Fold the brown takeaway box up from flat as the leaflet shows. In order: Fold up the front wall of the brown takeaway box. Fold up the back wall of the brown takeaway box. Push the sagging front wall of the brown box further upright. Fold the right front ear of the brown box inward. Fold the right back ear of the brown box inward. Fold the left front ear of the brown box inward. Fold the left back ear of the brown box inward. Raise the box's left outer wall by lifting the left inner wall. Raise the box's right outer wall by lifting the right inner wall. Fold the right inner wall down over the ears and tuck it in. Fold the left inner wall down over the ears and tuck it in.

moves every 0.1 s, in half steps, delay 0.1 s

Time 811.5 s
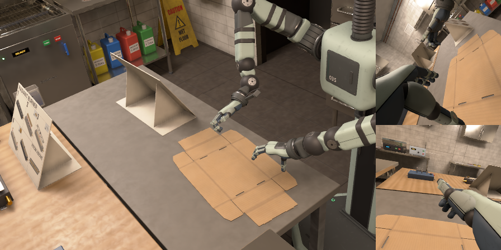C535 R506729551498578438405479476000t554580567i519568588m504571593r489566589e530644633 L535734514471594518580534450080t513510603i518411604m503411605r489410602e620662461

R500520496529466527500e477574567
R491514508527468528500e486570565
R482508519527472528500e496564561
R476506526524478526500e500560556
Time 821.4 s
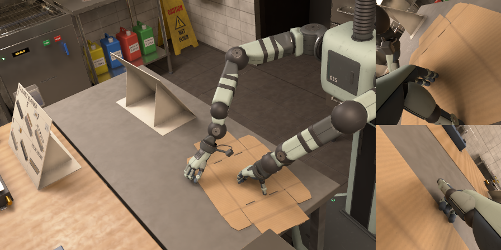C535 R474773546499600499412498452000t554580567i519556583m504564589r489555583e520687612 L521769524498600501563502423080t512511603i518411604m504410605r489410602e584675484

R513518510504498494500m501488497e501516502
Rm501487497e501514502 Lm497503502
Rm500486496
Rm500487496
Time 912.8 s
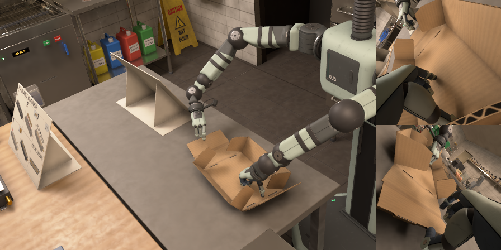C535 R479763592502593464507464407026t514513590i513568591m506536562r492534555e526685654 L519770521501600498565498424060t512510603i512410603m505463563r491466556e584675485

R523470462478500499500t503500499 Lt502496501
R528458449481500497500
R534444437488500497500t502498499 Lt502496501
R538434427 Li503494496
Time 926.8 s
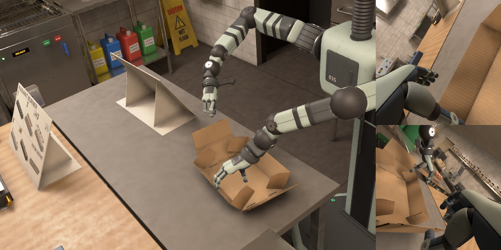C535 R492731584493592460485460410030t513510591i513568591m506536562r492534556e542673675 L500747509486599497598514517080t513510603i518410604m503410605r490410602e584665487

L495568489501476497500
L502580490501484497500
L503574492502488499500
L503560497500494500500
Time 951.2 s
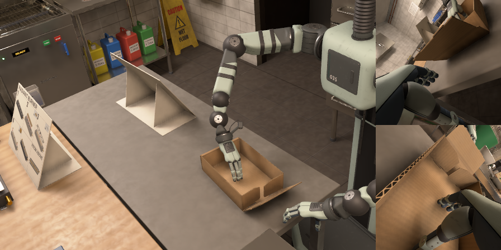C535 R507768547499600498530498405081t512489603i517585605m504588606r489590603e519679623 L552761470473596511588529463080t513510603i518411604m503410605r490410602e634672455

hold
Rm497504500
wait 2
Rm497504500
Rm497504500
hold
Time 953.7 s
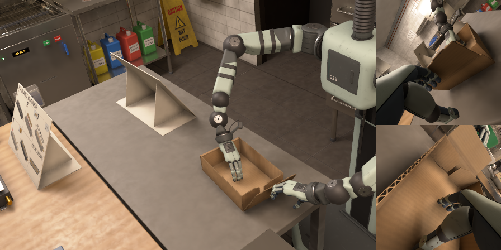C535 R507769547499600498531499405081t512489603i517586605m503590605r489590603e519679623 L542749487467591525572541445055t513494605i517426605m503426605r490426602e626670457

L458480570508528508500t500490500i500504501m500501500
L461494567504528505500t501479498i500510500m500504500
L467504560503528501500t500501500i500501500m500501500
L475510552500522500500t500506500i500498500
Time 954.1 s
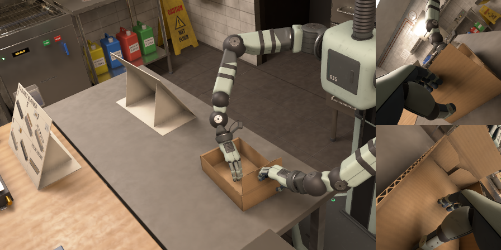C535 R507769547499600498531499405081t512489603i517587605m503590605r489590603e519679623 L533746502469588535557547433037t513482604i517434606m503430605r490429602e616672460

L482516545500514500500i500495500m500498500
L487522536i501494500
L487526525i501493500
L491528515491500493500i501493500
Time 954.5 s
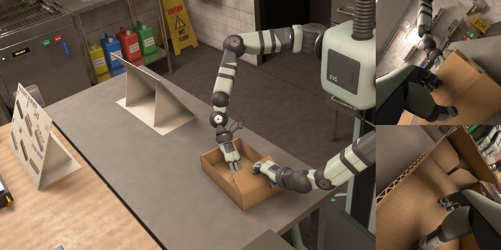C535 R507769547499600498531499405081t512489603i517587605m503589605r489590603e519679623 L530749511473588539551547428047t513491605i517433605m503429605r490429602e607674464

L496528506481500486500i501494500
L498528501474500481500i500498500
Rm497505500 L500528496471500478500i500501500
L501528493468498477500i500502500m501502500
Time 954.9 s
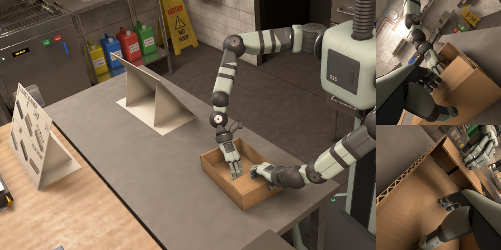C535 R507769547499600498531499405081t512489603i517587605m503590605r489590603e519679623 L529754512482595526554532422052t513492605i518427605m503427605r490429602e601672468

L501528493468498477500i500502500m501503500
L502530495466500477500m501504500
L502532495468500477500
Rm497502501 L502528495469500479500i500501500m500504500
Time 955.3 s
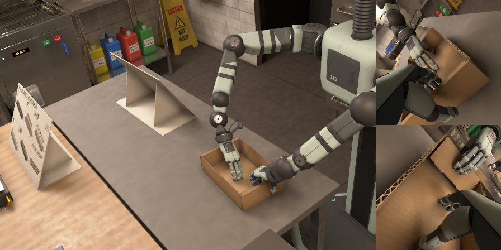C535 R507769547499600498530499405081t512489603i517587605m503592605r489590603e519679623 L530760511499600501558501418050t513492605i518429605m504428605r490429602e591663478

L502522495472500480500
L502514495481500486500
Rm497501501
hold
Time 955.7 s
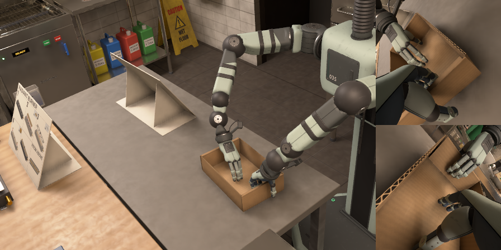C535 R507769548499600498531498405081t512489603i517587605m503592605r489590603e519679623 L530763510509599487557484419049t513492605i518429605m504430605r490429602e586661485

Rm498500501 Lm499502501
Rm498500502
Rm498500502 Lt502488500i500513500m500499500r500513500
Lt502476500i501508502r498511501
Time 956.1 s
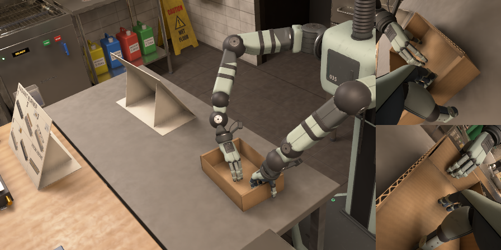C535 R507769547499600498531499405081t512489603i517587605m503591605r489590603e519679623 L530763510509599487557484419049t513492605i518429605m503430605r490429602e586661485

Rm498499502 Lt503473498i501516498m500508500r498517497
L501502497t503476497i501517496m499509502r498517496
Rm498495502 Lt502483496i501517496m500514498r499517495
Rt501500500m498493502 Lt504472490i500517495m500515496r501516495
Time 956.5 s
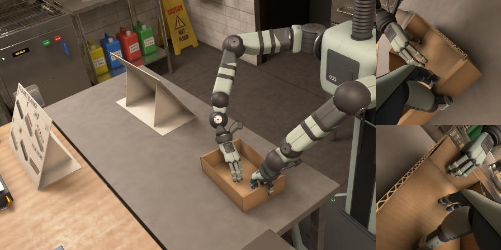C535 R507769547499600498531499405081t512489603i517588605m503595605r489590603e519679623 L530763510509599487557484419022t514473606i520441605m503436606r486439602e586661485

Rm499492502 Lt504467486i498516494m501516494
Rm499491502 Lt503467487m501516493
Ri501502499m499490502 Lt502467486m501515493
Rm499490503 Lt502467485i499510497m500515492r502510496
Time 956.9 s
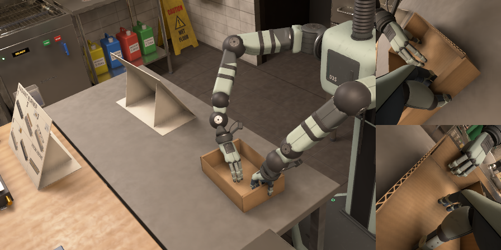C535 R507769547499600498531499405081t513489603i517587605m503593604r489590603e519679622 L531764509509599487557484419004t515467605i519451602m504449602r486448600e586661485

Ri501503499 Lt501468483i499508497m500514492r502509496
Rm500491503
Ri500504498m500490503
Ri500501499m500489503 L494498501t499495498i500504499m501507497r501504498
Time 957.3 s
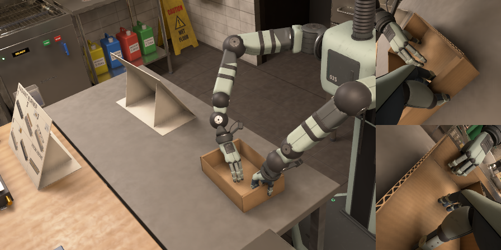C535 R507769546499600498531499405081t513489603i518589604m503593604r489590603e519679622 L531764509510599487557484419004t513467605i519451602m501449602r485449599e586661485

L491498499500498500500t501500500i501500500m501500500r500499500
Rm500488503 L488498497498498501500t501500500i500499500m501499500
L487496495t500499499i500498500m500498500r500498501
Ri500503499m500487503 L491482495503498503500t499499499i500498500m500498500r500498500e510500487
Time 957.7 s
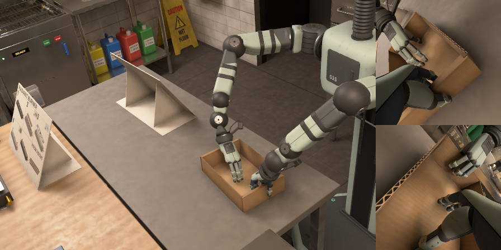C535 R507769546499600498530499405081t513489603i518587605m503593605r489590603e519679622 L529763509510599486557483419008t514470606i520451602m502449602r485448599e586661486

Rm500486503 L496458495513494510500i500498500m500498500r500498500
L502438495521488517500t499503499i501495501m500495501r499495500
Rm500485503 L506434493527486521500t499510499i500488502m501489502r501490502
L514446487526490519500t499514499i499487503m501489503r501490502
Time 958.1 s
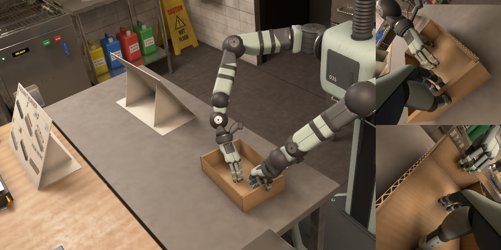C535 R507769546499600498531499405081t513489603i518589604m503592605r489590603e519679622 L529754508502600497562496422013t513472605i520447603m501445602r485444600e592658480

Rm500485503 L526468480522498516500t500510500i498490502r503493502
Rm500485503 L527494482514502512500t500504500i498496501r503498501
Rm500485503 L516520491507502506500m501500501
Rm501485503 L504536498i499501500m501501500r502502500
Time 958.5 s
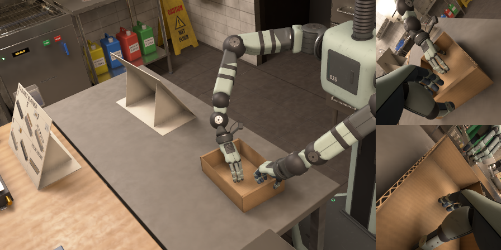C535 R507769546499600498530499405081t513489603i518589604m503591605r489590603e519679622 L533749504491599510563514424034t513483605i518435605m502436605r488436602e603658470

Rm501485503 L501540497i499502500m501502500r501502500
L504538494i500503500m500502501r501502500
Rm501484502 Li500503500
Rm501483502 L508532492
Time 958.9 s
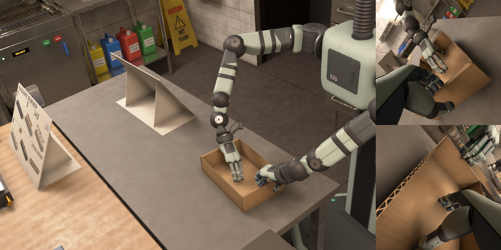C535 R507769546499600498530499405081t513489603i518589604m502592605r489590603e519679622 L532752505488599512562517423032t513482605i518437605m504438602r490438602e602662469

Rm502482502 Li500503500m499502504
Lm499502505
R500500511508502499500m502482502 L506512493t500505500i500497500m499495506r500495500
R500464511506504498500 L507480495496494491500t500509500i499492500m499490506r500491500
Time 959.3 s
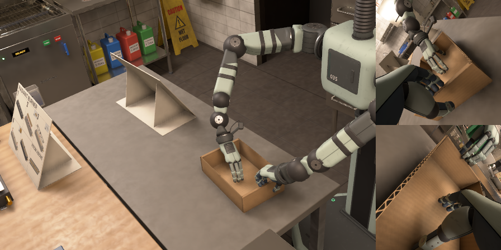C535 R507769546499600498530499405081t513489603i518589604m503591605r489590603e519679622 L532752505487598513562518423031t513482605i518438606m503438603r490439602e603663469

R501424506499504498500e503462533 L506454499498488496500t500512500i499488499m499484504r500489500
R502392499493504499500m500506499e507452541 L510432502505482507500t500512500i500488500m500483500r500488500
R503388516488506497500m499513498 L520428500510476513500t500512500i500489500m501489498r500489500
R496394537481510495500m499514498 L524438496514472518500t500512500i500489500m501492497r500489500
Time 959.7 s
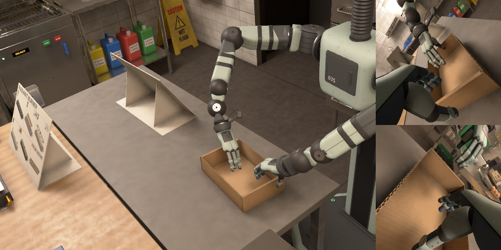C535 R507753547501600496527496404081t513489603i518589604m504578607r489590603e520672629 L533742504486598513569520430058t512494605i517425605m503421608r490426602e608656468

R486412558474516496500 L523450492515472520500t500512499i500492500m500492498r500489500
R477436573470518496500 L520454491516470521500t500510499i500491499m500492499r500489500
R473452584467520495500m500502500 L519454494515470520500t500507499i500494499e571520472
R473456590467522495500m500501500 L519456494515472520500e566524476
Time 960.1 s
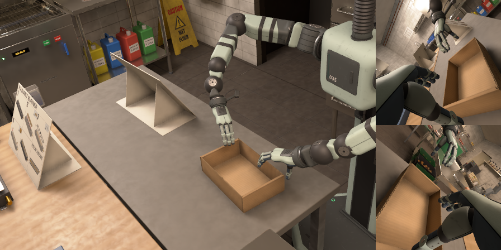C535 R503736559502597476515476404081t513489603i518589604m503589605r489590603e526668649 L538731502468593519578537450080t512508604i517413605m503412605r490412602e623655462

R476456586468520496500 L517466495511480515500e546516486
R478458579471518497500 L510484498506490508500e517508495
R482470560479514496500
R490486528490508498500
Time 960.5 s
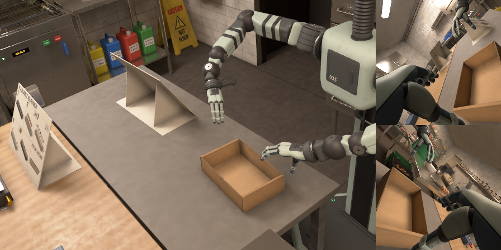C535 R498726576499589455501455411081t513489603i518589604m503590605r489590603e538674671 L540725502457588520580547462080t512510603i517411604m503411605r490410602e634658458

hold
hold
hold
hold
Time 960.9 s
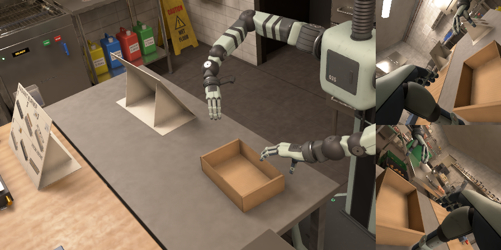C535 R497726578499588453499453412081t513489603i518589604m503590605r489590603e541676674 L539726502458588520580547462080t512510603i517411604m503411605r490410602e634658458

L504498500
R503498503 L505498502
R505498502 L505498502
L504498500
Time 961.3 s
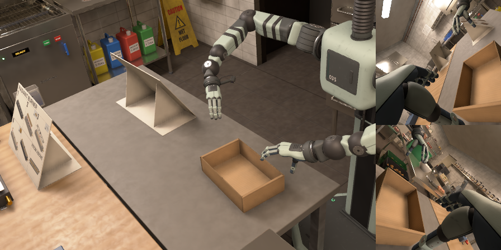C535 R497725578499588453499453412081t513489603i518589604m503590605r489590603e541676674 L540726502458588520580547462080t512510603i517411604m503411605r490410602e634658458

hold
hold
hold
hold
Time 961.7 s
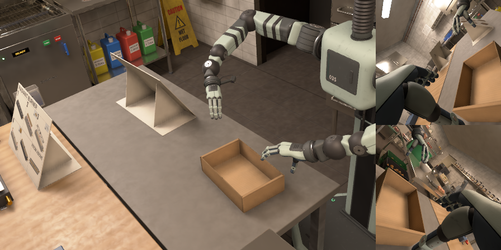C535 R497725578499588453499453412081t513489603i518589604m503590605r489590603e541676674 L540726502458588520580547462080t512510603i517411604m503411605r490410602e634658458

hold
hold
hold
hold
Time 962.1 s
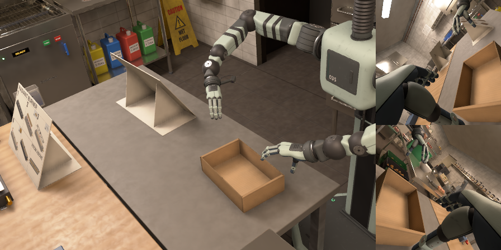C535 R497725578499588453499453412081t513489603i518589604m503590605r489590603e541676674 L540726502458588520580547462080t512510603i517411604m503411605r490410602e634658458

done
